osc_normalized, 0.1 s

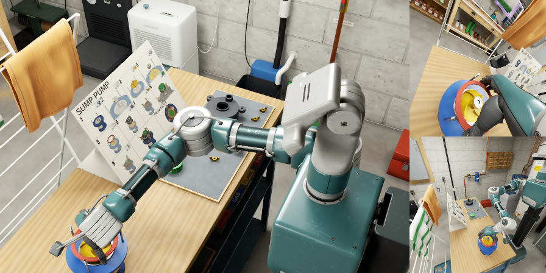R 566 129 139, 0 -4 -100, 86 -51 2, 96, tips 15 -18 119, 20 111 121, 4 112 122, -12 107 122, -28 102 103. Base. Camera -16 620 1194, 33 -64 -70, -89 -45 -1

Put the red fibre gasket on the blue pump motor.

[0.000, -0.001, -0.038, 0.000, 0.000, 0.000, -1.00, 0.000, 0.000, 0.000, 0.007, 0.000, 0.001, 0.000, 0.000, 0.000, 0.000, 0.000, 0.000, 0.000, 0.000, 0.000, 0.000, 0.000, 0.000]
